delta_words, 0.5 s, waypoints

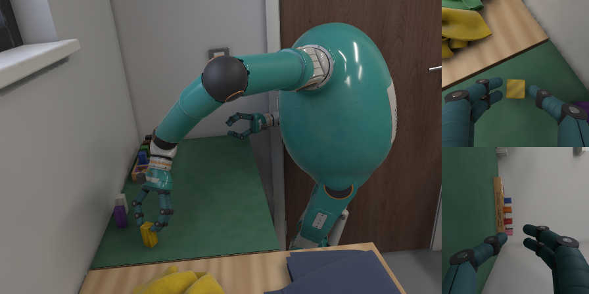R -9 526 1355, -95 -2 -30, 2 -100 0, 23, tips 0 -20 146, 12 19 147, -12 20 147. L -246 551 776, -27 84 -48, -88 -1 48, 38, tips 0 28 146, 12 -27 146, -12 -27 147. Base. Camera 1415, -4 41 91, 100 10 0

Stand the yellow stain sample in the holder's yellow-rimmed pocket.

R right 0 open 1t500499501i500500500m500500500 L left 1 down 9 tipaway 0t500500500i500500500m500500500 B500500500
